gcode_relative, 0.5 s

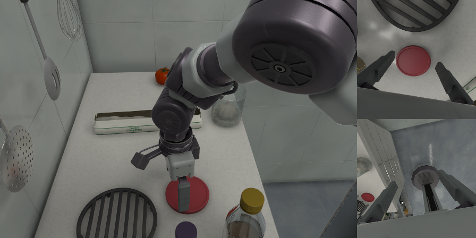R 510 54 276, 0 0 -100, 0 -100 0, 104. L 308 570 44, 1 -1 -100, 99 12 1, 104. Camera -95 617 594, 75 -10 -65, -13 -99 0

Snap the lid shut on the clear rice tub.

T1 G91 G1 X0.5 Y-0.2 Z-0.2
T2 G91 G1 X-0.8 Y0.1 Z-0.3 A0.0 B0.0 C0.0 S104.0
